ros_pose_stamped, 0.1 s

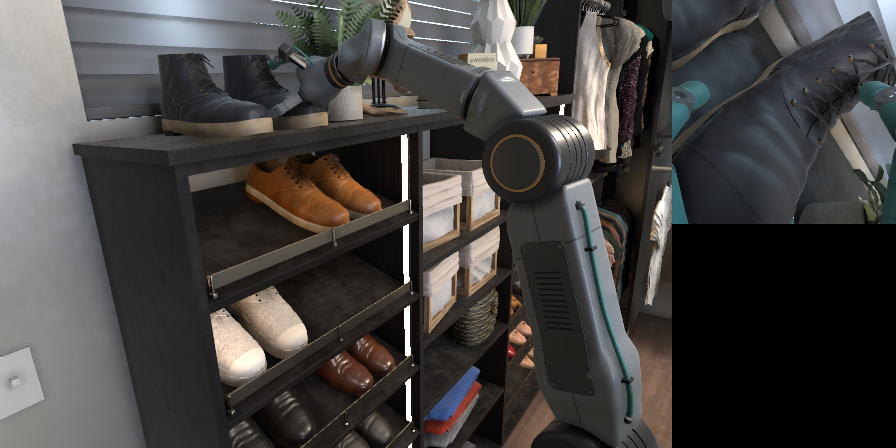R 671 -62 1615, 96 1 -28, 13 -89 43, 130, tips 0 -73 146, 63 37 146, -63 37 146. Camera -17 547 1619, 65 -70 -28, -74 -67 -6
pose: {position: {x: 0.6714, y: -0.0620, z: 1.6155}, orientation: {x: 0.777, y: 0.187, z: 0.586, w: 0.133}}
gripper: {position: 0.1300}
thumb: {thumb_x: 0.0000, thumb_y: -0.0729, thumb_z: 0.1461}
index: {index_x: 0.0629, index_y: 0.0367, index_z: 0.1464}
middle: {middle_x: -0.0633, middle_y: 0.0370, middle_z: 0.1462}

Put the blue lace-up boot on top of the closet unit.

pose: {position: {x: 0.6621, y: -0.0622, z: 1.6267}, orientation: {x: 0.774, y: 0.194, z: 0.585, w: 0.144}}
thumb: {thumb_x: 0.0000, thumb_y: -0.0728, thumb_z: 0.1459}
index: {index_x: 0.0628, index_y: 0.0366, index_z: 0.1465}
middle: {middle_x: -0.0630, middle_y: 0.0367, middle_z: 0.1463}
